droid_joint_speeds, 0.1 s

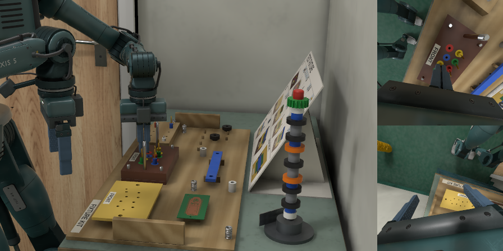R joints 33 71 -41 136 74 -97 27, 301 -278 177, -1 0 -100, -50 87 1, 110. L joints 50 26 -74 105 55 -95 -4, 383 70 72, 0 0 -100, 97 25 0, 2. Torso joints 450. Base. Camera 668 -1205 557, -13 94 -31, 99 14 1

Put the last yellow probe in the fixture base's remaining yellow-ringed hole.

[0.00, 0.00, 0.00, 0.00, 0.00, 0.00, 0.00, 0.00, -0.03, -0.01, -0.02, -0.04, -0.04, 0.05, -0.02, 1.00, 0.000, 0.000, 0.000, 0.00]
